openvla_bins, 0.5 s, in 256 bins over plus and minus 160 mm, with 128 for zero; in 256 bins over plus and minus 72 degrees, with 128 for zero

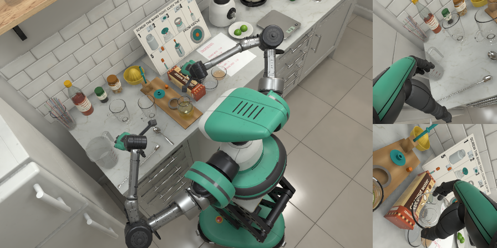R 32 -232 1475, 32 22 92, -74 -55 39, 75, tips 14 2 125, 24 93 126, 6 91 125, -10 43 56, -22 42 51. L -224 101 1252, 13 50 86, 78 49 -40, 96, tips 15 12 123, 21 -106 124, 4 -106 125, -12 -107 122, -28 -104 102. Base. Camera 2229, -12 -50 -85

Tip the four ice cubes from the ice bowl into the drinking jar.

153 57 204 97 106 163 160 128 128 128 128 128 128 128 128 128 128 128 128 128 128 128 128 128 128 128 128 128 255 128 128 128 128 128 128 128 128 128 128 128 128 128 128 128 128 128 128
